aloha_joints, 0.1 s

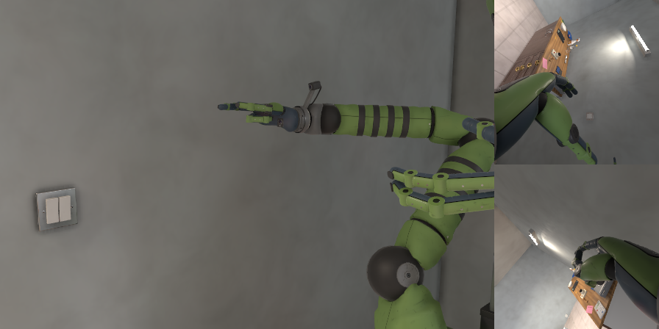R joints 27 -57 -22 128 57 38 -2, 257 -472 1491, 89 46 0, 46 -88 6, 0, tips 35 91 108, 30 119 143, 5 30 67. L joints -39 -17 -20 120 59 35 24, 442 53 1488, -7 -99 11, -91 11 39, 118, tips 15 27 141, 23 -110 144, 6 -110 144. Torso joints 516. Camera 978 339 1573, -64 -75 -17, -76 65 -1
[-0.676, -0.290, -0.346, 2.086, 1.030, 0.618, 0.424, 1.00, 0.015, 0.027, 0.141, 0.023, -0.110, 0.144, 0.006, -0.110, 0.144, 0.475, -1.003, -0.376, 2.234, 1.003, 0.659, -0.031, 0.00, 0.035, 0.091, 0.108, 0.030, 0.119, 0.143, 0.005, 0.030, 0.067, 0.516]

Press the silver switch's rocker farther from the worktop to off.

[-0.676, -0.290, -0.346, 2.086, 1.030, 0.618, 0.424, 1.00, 0.015, 0.027, 0.141, 0.023, -0.110, 0.144, 0.006, -0.110, 0.144, 0.500, -0.921, -0.294, 2.262, 0.996, 0.473, -0.129, 0.00, 0.035, 0.092, 0.109, 0.030, 0.119, 0.143, 0.005, 0.030, 0.067, 0.516]
